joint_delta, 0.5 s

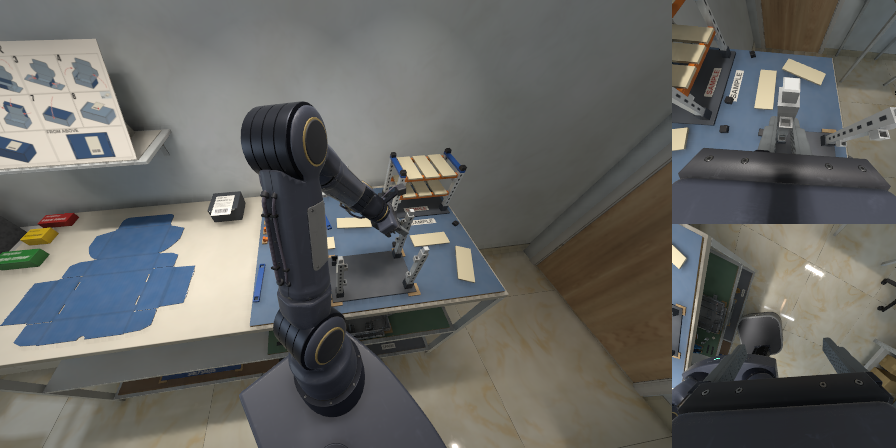R joints 11 3 18 82 -21 97 4, 389 -297 396, 0 0 -100, 0 -100 0, 110. L joints 10 13 -20 119 62 30 -116, 469 300 175, 61 -35 -70, -50 -86 0, 17. Torso joints 575. Base. Head 53 49. Camera 19 62 726, 40 53 -75, 80 -61 0

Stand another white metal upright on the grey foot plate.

R500500500499500501500500 L504532488508575501415483 B500500500 E499500
